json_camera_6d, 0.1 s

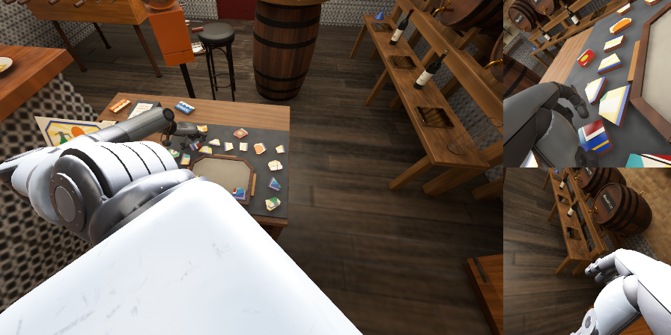R 532 0 198, 0 54 84, 73 -57 37, 96, tips 17 -13 122, 29 106 123, 6 107 125, -18 107 121. L -259 -106 851, 1 52 85, -80 52 -30, 28, tips 17 -16 108, 27 -77 109, 6 -44 75, -13 -40 66. Base. Head 47 57. Camera 1512, 0 -54 -84
{"right": {"position": [0.532, 0.000, 0.198], "rotation": [-0.680, -0.618, 0.395, 0.734, -0.573, 0.366], "gripper": 0.096, "thumb": [0.017, -0.013, 0.122], "index": [0.029, 0.106, 0.123], "middle": [0.006, 0.107, 0.125], "ring": [-0.018, 0.107, 0.121]}, "left": {"position": [-0.259, -0.106, 0.851], "rotation": [0.599, 0.679, -0.424, -0.801, 0.517, -0.302], "gripper": 0.028, "thumb": [0.017, -0.016, 0.108], "index": [0.027, -0.077, 0.109], "middle": [0.006, -0.044, 0.075], "ring": [-0.013, -0.040, 0.066]}, "base": [0.000, 0.000, 0.000], "head": [0.824, 1.002]}

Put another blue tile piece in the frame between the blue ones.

{"right": {"position": [0.532, 0.000, 0.198], "rotation": [-0.680, -0.618, 0.395, 0.734, -0.573, 0.366], "gripper": 0.096, "thumb": [0.017, -0.013, 0.122], "index": [0.029, 0.106, 0.124], "middle": [0.006, 0.107, 0.125], "ring": [-0.018, 0.107, 0.121]}, "left": {"position": [-0.259, -0.101, 0.859], "rotation": [0.599, 0.679, -0.424, -0.801, 0.517, -0.303], "gripper": 0.027, "thumb": [0.017, -0.016, 0.108], "index": [0.026, -0.077, 0.109], "middle": [0.006, -0.044, 0.075], "ring": [-0.013, -0.040, 0.066]}, "base": [0.000, 0.000, 0.000], "head": [0.823, 1.002]}
